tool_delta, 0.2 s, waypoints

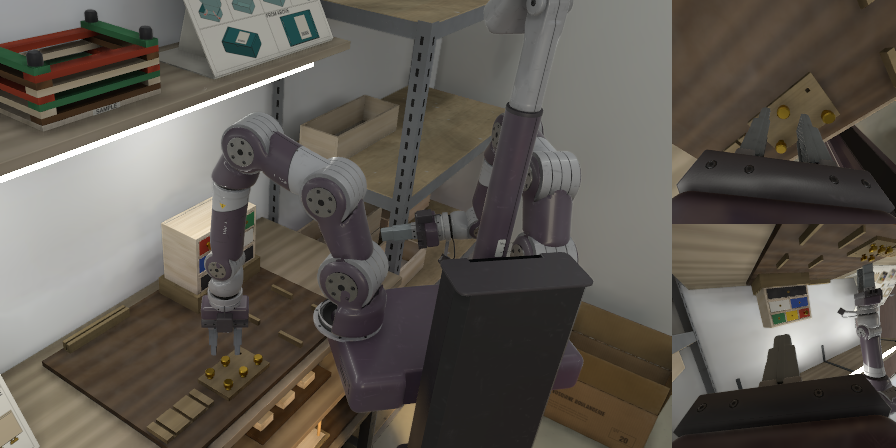R 190 831 1364, -97 26 5, -6 -1 -100, 0. L -158 966 1079, 0 100 1, 99 0 10, 38. Base. Camera 1042, 4 51 86, 100 -8 0

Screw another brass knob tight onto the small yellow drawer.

R500500500500500500501 L500500502500500502495 B500500500
